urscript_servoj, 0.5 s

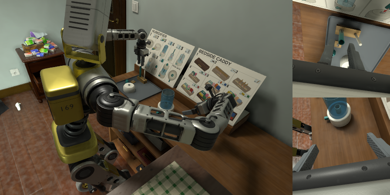R joints 85 46 -95 73 -44 71 95, 506 -165 147, -12 72 -69, 99 16 0, 110. L joints 88 58 -89 75 89 -89 25, 507 398 143, 1 0 -100, 14 -99 0, 30. Torso joints 386. Base. Camera -99 -660 759, 43 67 -60, 87 -50 6
servoj([1.4763, 0.8092, -1.6511, 1.2710, -0.7669, 1.2427, 1.6616]) # right
rq_move(1) # right
servoj([1.5399, 1.0121, -1.5525, 1.3103, 1.5559, -1.5532, 0.4437]) # left
rq_move(185) # left
set_torso([0.386])
set_base([0.000, 0.000, 0.0000])

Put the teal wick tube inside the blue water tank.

servoj([1.4643, 1.0007, -1.5598, 1.2968, 1.5359, -1.4755, 0.4358]) # left
set_base([0.000, 0.000, -0.0003])
